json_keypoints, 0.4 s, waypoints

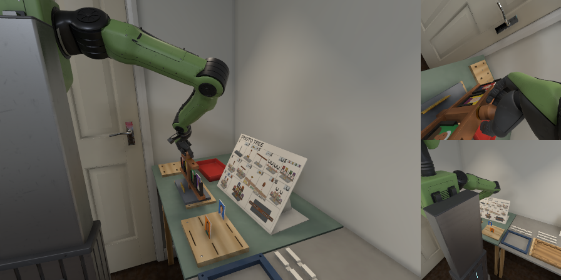R 339 -445 204, 15 -42 -89, 94 35 0, 36, tips 15 21 124, 24 72 125, 6 73 125, -10 40 66. Base. Camera -659 -306 558, 93 -23 -28, -25 -97 -3
{"arm": {"points": [320.8, -394.1, 311.0, 312.8, -454.5, 203.9, 365.2, -435.2, 203.7], "thumb": [14.9, 21.4, 124.3], "index": [24.0, 71.8, 125.0], "middle": [6.5, 72.7, 125.4], "ring": [-9.8, 40.4, 65.9]}, "base": [0.0, 0.0, 0.000]}

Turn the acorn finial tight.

{"arm": {"points": [293.3, -405.7, 308.6, 318.6, -465.7, 203.9, 355.6, -423.0, 203.7], "thumb": [14.2, 20.7, 124.3], "middle": [6.5, 73.6, 125.4], "ring": [-9.8, 40.9, 65.5]}, "base": [-0.1, 0.0, 0.000]}
